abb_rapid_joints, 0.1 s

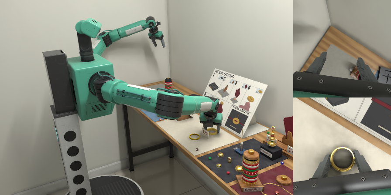R joints 98 72 -117 103 -85 46 -15, 590 -403 17, 31 29 -91, 68 -74 -1, 57. L joints 117 51 -100 76 -94 88 46, 724 444 352, 39 16 -91, 39 -92 0, 75. Torso joints 563. Base. Camera -236 -1471 732, 36 86 -36, 91 -42 -7
T_ROB_R: MoveAbsJ [98.0,71.7,-116.9,102.8,-84.6,46.3,-15.5], vmax, fine, tool0;
T_ROB_R: g_MoveTo 57.1;
T_ROB_L: MoveAbsJ [117.4,50.8,-100.0,76.1,-94.3,87.9,46.2], vmax, fine, tool0;
T_ROB_L: g_MoveTo 75.4;
Set_torso [562.6];
Set_base [0.0,0.0,0.0];

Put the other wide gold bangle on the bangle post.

T_ROB_R: MoveAbsJ [99.2,72.2,-116.1,103.6,-84.4,48.2,-15.0], vmax, fine, tool0;
T_ROB_R: g_MoveTo 54.4;
T_ROB_L: MoveAbsJ [117.4,50.9,-100.0,76.1,-94.3,87.9,46.2], vmax, fine, tool0;
Set_base [0.1,0.1,0.0];
